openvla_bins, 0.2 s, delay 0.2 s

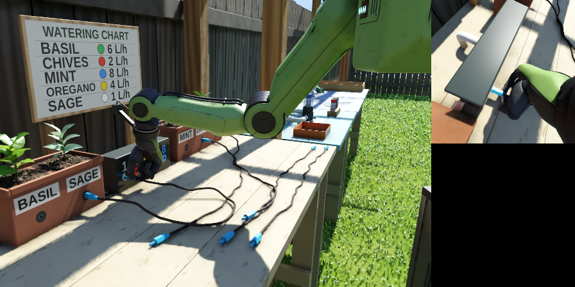R -219 104 904, -41 91 -7, 39 25 88, 0, tips 16 37 106, 19 57 108, 7 45 63, -10 42 56. Base. Camera 370, 0 -96 -26

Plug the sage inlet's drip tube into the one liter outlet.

129 127 127 128 127 128 31 128 129 127 128 128 128 128 129 131 128 129 130 128 128 128
